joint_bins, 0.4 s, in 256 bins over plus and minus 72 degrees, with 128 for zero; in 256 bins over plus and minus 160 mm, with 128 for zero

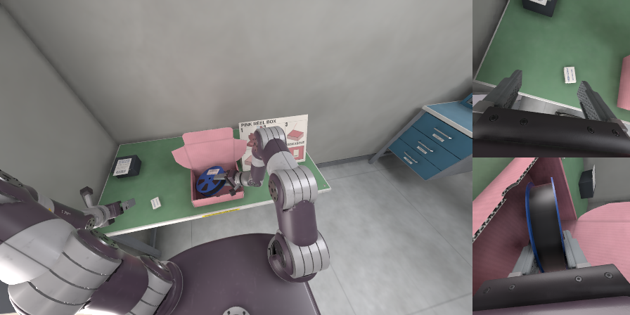R joints 0 47 32 100 -61 -60 91, 476 -19 93, 43 76 -49, 24 43 87, 40. L joints 48 17 22 128 125 29 17, 377 403 189, 61 7 -79, 12 -99 0, 94. Torso joints 805. Base. Head -12 50. Camera 19 -15 816, 63 -13 -77, -21 -98 0

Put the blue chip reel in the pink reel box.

126 127 127 128 129 134 129 225 128 128 128 128 128 128 128 255 128 128 128 128 128 128
